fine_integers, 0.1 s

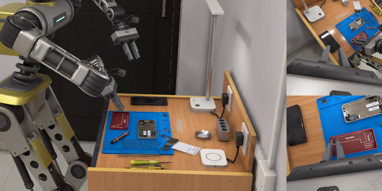R 318 94 37, 49 10 -87, 22 -98 0, 14. L 319 294 191, 50 -36 -79, -57 -82 0, 28. Base. Camera 797 -1607 825, -20 90 -38, 97 23 3
31787,9415,3675,-29682,-3258,-7937,1400,31882,29373,19059,26673,-8411,9158,2756,0,0,0

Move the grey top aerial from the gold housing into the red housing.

31939,9298,3771,-29629,-3447,-7922,1400,31876,29376,19049,26672,-8413,9157,2756,-1,-1,0
